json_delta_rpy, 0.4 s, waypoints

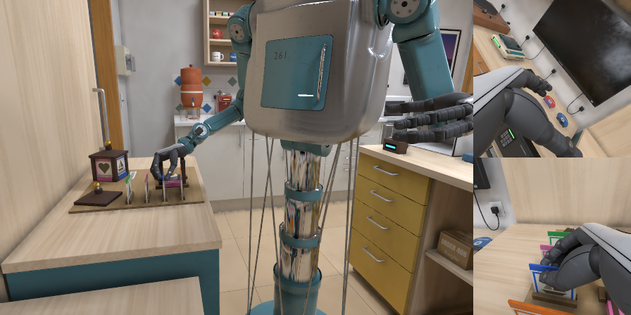R 313 -340 81, 54 49 -69, 72 -68 8, 4, tips 15 38 125, 24 57 126, 6 57 125. L 327 307 326, 29 -95 -15, -94 -31 16, 96, tips 15 12 123, 21 -106 124, 4 -106 125. Base. Camera 834 395 375, -75 -62 -25, -64 77 1

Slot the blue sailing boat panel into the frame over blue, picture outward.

{"right": {"position": {"x": 0.1, "y": -0.1, "z": 22.2}, "grip": 0.00, "thumb": {"thumb_x": 3.0, "thumb_y": 28.1, "thumb_z": -12.4}, "index": {"index_x": -2.7, "index_y": -15.4, "index_z": -5.6}, "middle": {"middle_x": -0.9, "middle_y": -13.3, "middle_z": -6.5}}}
